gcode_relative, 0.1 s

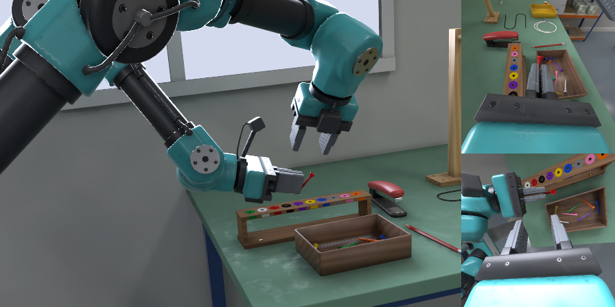R 726 -77 1076, -4 53 -85, 92 -31 -24, 44. L 735 -7 981, 90 -36 -25, -39 -91 -11, 3. Camera 212 -814 1286, 42 87 -24, 89 -45 -9

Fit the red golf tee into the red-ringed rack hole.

T1 G91 G1 X7.2 Y11.7 Z-5.3 A-0.9 B1.3 C2.9 S43.9
T2 G91 G1 X-3.3 Y3.8 Z3.2 A0.0 B-3.6 C-1.8 S0.0
